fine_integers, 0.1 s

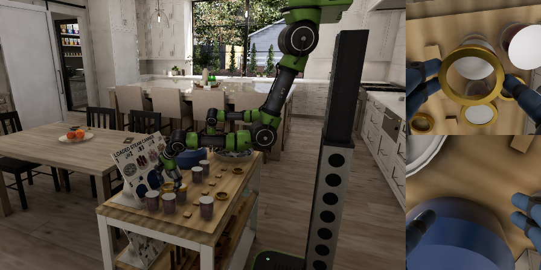R 580 -221 939, -1 1 -100, -46 89 2, 84, tips 0 -51 145, 12 50 147, -12 50 147. L 564 368 951, -2 0 -100, 98 -20 -2, 64, tips 0 40 145, 12 -42 147, -12 -42 146. Base. Camera 16 1293 1516, 36 -88 -29, -92 -38 0
57999,-22065,93860,7390,-30431,-257,8419,0,-5143,14526,1152,4983,14690,-1151,4989,14670,56420,36830,95083,-24215,-19790,199,6425,0,3960,14489,1152,-4192,14669,-1151,-4158,14649,0,0,0

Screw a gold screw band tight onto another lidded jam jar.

58030,-22061,93851,7391,-30432,-268,8391,0,-5176,14553,1151,4975,14698,-1152,4980,14678,56620,36864,93695,-24128,-19894,223,4932,0,965,13732,1151,-1442,14170,-1152,-1673,14255,14,-10,-1
